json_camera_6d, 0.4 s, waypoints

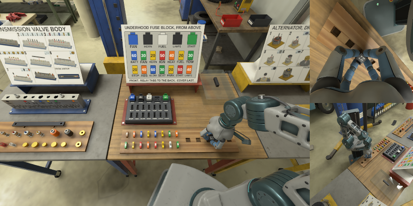R 277 169 645, 0 58 81, -100 -1 1, 23, tips 0 -20 156, 20 0 156, 0 22 157, -22 0 157. Base. Head 29 54. Camera 676, 0 -58 -81
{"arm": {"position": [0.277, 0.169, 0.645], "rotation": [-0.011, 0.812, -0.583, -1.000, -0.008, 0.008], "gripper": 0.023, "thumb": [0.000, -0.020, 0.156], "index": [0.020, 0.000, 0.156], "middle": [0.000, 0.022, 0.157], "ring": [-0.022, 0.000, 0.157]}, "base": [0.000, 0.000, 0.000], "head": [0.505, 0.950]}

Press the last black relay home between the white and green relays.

{"arm": {"position": [0.268, 0.128, 0.602], "rotation": [-0.007, 0.814, -0.581, -1.000, -0.005, 0.005], "gripper": 0.008, "thumb": [0.000, -0.011, 0.152], "index": [0.005, 0.000, 0.149], "middle": [0.000, 0.005, 0.148], "ring": [-0.005, 0.000, 0.148]}, "base": [0.000, 0.000, 0.000], "head": [0.505, 0.950]}
